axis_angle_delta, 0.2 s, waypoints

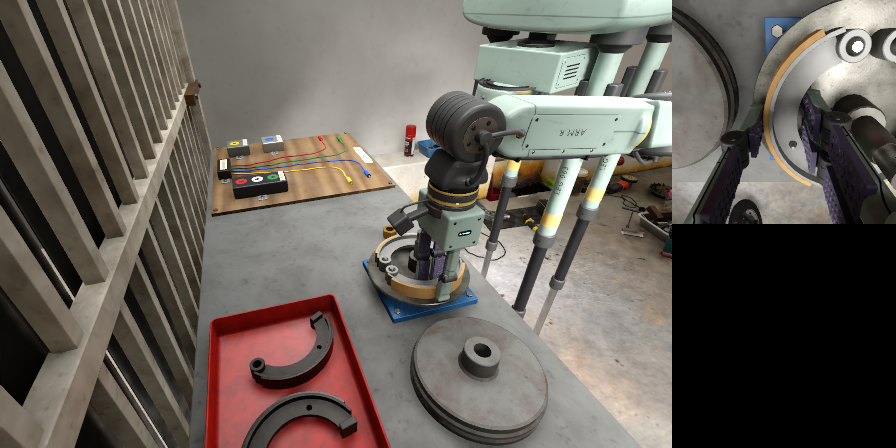R 682 237 46, 0 0 -100, -31 -95 0, 31. Base. Camera 1026 495 427, -44 -70 -55, -83 55 -3

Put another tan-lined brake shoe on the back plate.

position: 0.0 0.0 -0.1; rotation: -0.89 -0.44 -0.15 0.1; gripper: 4.2
base: 0.0 0.0 0.0
